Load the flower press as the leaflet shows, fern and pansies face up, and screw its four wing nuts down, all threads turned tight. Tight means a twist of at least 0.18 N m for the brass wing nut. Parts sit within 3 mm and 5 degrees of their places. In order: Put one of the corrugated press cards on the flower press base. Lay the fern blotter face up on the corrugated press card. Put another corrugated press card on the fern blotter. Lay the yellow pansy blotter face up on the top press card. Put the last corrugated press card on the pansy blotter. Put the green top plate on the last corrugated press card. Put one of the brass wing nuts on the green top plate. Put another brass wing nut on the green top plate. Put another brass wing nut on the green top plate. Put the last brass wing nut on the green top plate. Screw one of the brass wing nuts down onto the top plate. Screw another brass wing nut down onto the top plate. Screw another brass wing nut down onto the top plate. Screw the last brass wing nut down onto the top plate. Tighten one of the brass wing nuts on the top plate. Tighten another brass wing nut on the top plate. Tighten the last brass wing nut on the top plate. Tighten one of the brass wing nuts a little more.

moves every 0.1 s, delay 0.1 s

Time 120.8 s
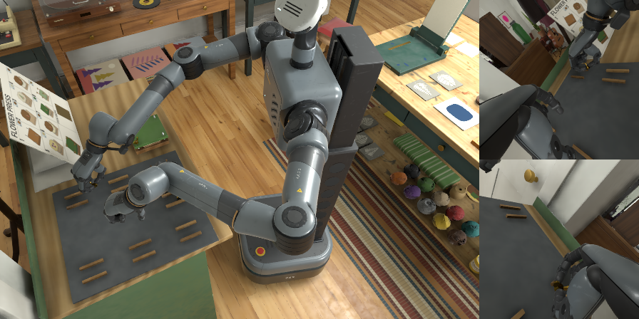C551 R379744418494600495435493425002t516531607i525556609m506544569r487540562e457686505 L420722377500600500599500490037t517490623i527418625m506456575r487459567e529672341

R529495542500475499500t503508497m500500497r500501497
R532499546500474499500
R533500547500474499500m500500497r500501498
R534500547500474499500
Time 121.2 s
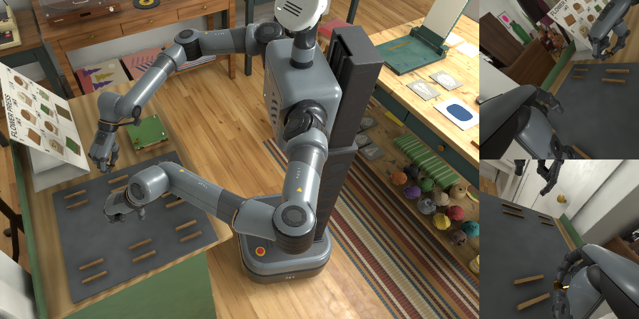C551 R393740437496600494467493406002t516531607i525556609m506544566r487541558e456685529 L420722378500600500599500489037t517490623i527418625m506456575r487459567e529672341

R534500547500474499500m500501498r500501499
R533501547500474499500e513501537
R533501547500474499500e514498534
R533500547500474499500
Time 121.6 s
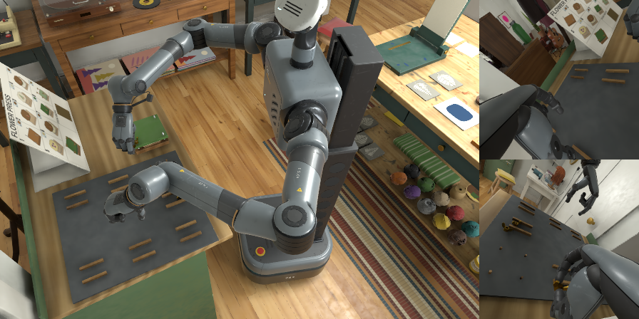C551 R405740454498600493499493400002t517531607i525556609m506545564r487542557e461686548 L420722378500600500599500489037t517490623i527418625m506456575r487459567e529672341

R534500547501474499500
R532501544501475499500
R524502534500479499500
R516502522500485498500
